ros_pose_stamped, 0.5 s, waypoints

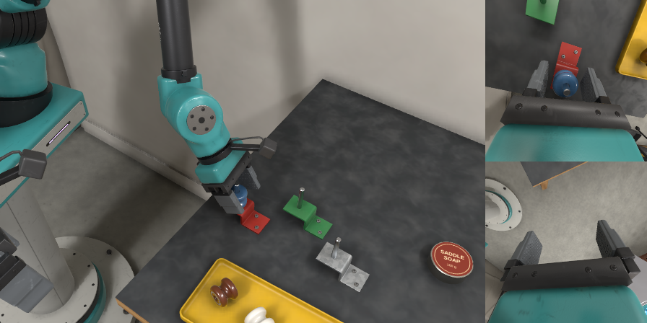R 502 -301 276, 36 15 -92, 88 -39 28, 94. L 634 67 58, 49 -5 -87, -9 -100 0, 56. Camera 844 -470 773, -25 63 -73, 92 38 2
right_pose: {position: {x: 0.5025, y: -0.3005, z: 0.2763}, orientation: {x: 0.810, y: 0.552, z: 0.195, w: 0.038}}
right_gripper: {position: 0.0940}
left_pose: {position: {x: 0.6339, y: 0.0665, z: 0.0578}, orientation: {x: 0.965, y: -0.044, z: 0.257, w: 0.012}}
left_gripper: {position: 0.0563}

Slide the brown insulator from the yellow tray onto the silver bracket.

right_pose: {position: {x: 0.5667, y: -0.2273, z: 0.2138}, orientation: {x: 0.834, y: 0.543, z: 0.063, w: 0.069}}
left_pose: {position: {x: 0.6177, y: 0.0931, z: 0.1379}, orientation: {x: 0.961, y: -0.037, z: 0.273, w: 0.007}}
